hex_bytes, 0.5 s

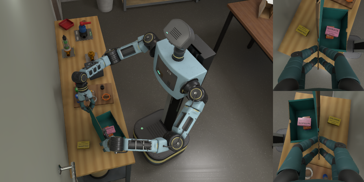R -234 1300 768, 19 88 -43, -91 0 -41, 0, tips 19 -6 131, 19 7 131, -19 7 131, -19 -6 131. L -104 1299 544, -27 88 38, 81 0 58, 0, tips 19 6 130, 19 -7 131, -19 -7 131, -19 6 130. Base. Camera 1470, 4 82 57, 100 -5 0

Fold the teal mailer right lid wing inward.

81376980E5DB80FC0DFFF8008307D78007A47AD8007AF7AF8008477C1816897811A2A80F3EBFFF800800800800800800800800800800800800800800800
